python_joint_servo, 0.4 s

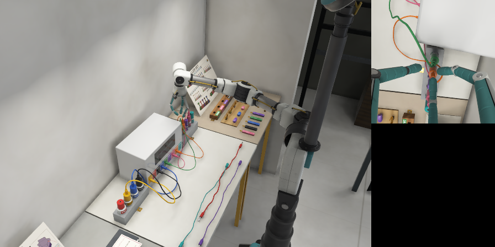R joints 88 28 -70 58 77 -105 51, 734 -279 1103, 0 0 -100, 92 -39 0, 25, tips 0 -31 199, 13 7 200, -9 5 199. Torso joints 428. Base. Camera -36 1211 2341, 35 -71 -62, -90 -44 0
arm.servo_j([1.536, 0.480, -1.217, 1.007, 1.352, -1.827, 0.889])
arm.gripper.move(0.025)
arm.move_thumb(0.000, -0.031, 0.199)
arm.move_index(0.013, 0.007, 0.200)
arm.move_middle(-0.009, 0.005, 0.199)
torso.move(0.428)
base.move(0.000, 0.000, 0.000)

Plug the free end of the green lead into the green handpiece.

arm.servo_j([1.451, 0.477, -1.222, 0.998, 1.313, -1.743, 0.882])
arm.move_index(0.014, 0.008, 0.199)
